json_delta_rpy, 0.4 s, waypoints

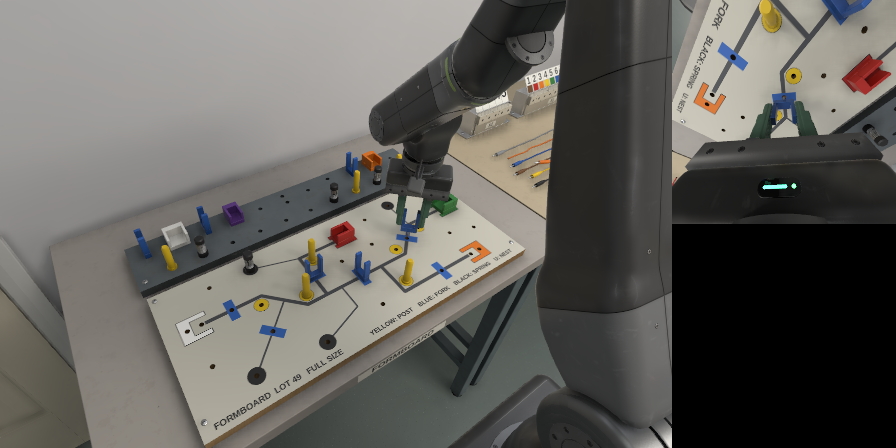R 498 -144 54, 0 0 -100, 71 71 0, 31. Base. Camera 100 306 591, 60 -41 -69, -55 -83 2

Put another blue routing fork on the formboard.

{"arm": {"position": {"x": 0.4, "y": -0.8, "z": -2.5}, "grip": 0.00}, "base": {"forward": 0.1, "left": -0.1, "turn_left": 0.0}}
